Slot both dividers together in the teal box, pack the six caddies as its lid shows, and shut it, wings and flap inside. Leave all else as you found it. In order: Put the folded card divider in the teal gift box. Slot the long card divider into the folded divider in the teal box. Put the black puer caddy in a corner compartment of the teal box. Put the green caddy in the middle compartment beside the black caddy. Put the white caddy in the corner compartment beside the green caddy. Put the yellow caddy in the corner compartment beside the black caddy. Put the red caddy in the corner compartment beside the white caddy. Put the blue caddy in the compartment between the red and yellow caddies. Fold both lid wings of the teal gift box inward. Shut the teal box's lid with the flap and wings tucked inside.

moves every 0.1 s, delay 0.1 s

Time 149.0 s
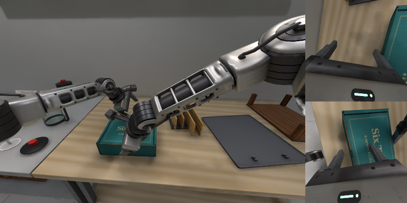C529 R473590327458584533505466594078e557506301 L477586379544580541496547412110e415538295

R504475495e508483491 L494470503
R510469491500500500505 L486464502500500500492
R518469486 L474464499
R525471483500500499507 L466467495500500500495
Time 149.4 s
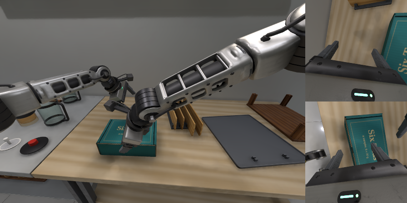C529 R475581324458585533505466594086e561500297 L474575380544580541496547412102e414534295

R528471481 L462469493
R528472480500500500504 L462469493500500500495
R526475482 L464471493
R523478484500500500503e528491480 L467473494
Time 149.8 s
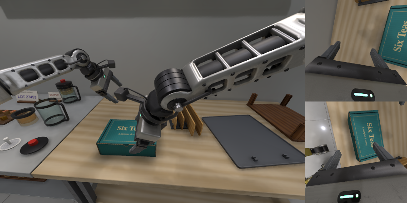C529 R486569316458585533505466594097e575493290 L459561377544580541497547412092e405528290

R518483488e521493484 L475479495
R512488492e514496489 L483486497
R506495496 L492493499
R502499499 L497499500
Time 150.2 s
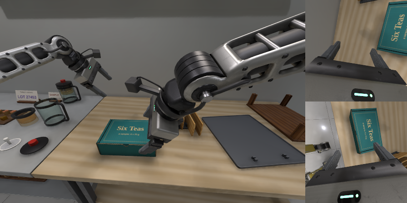C529 R494561311458584533505466594100e585490283 L448552375544580541496547412092e401525286

hold
hold
hold
hold
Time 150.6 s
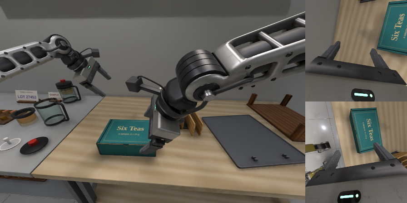C529 R495561311458585533505466594100e585490282 L447551375544580541497547412092e401525286

hold
hold
hold
hold
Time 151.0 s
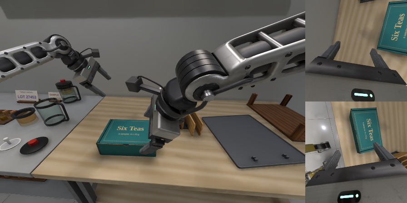C529 R495561311458585533505466594100e585490282 L447551375544580541497547412092e401525286

done
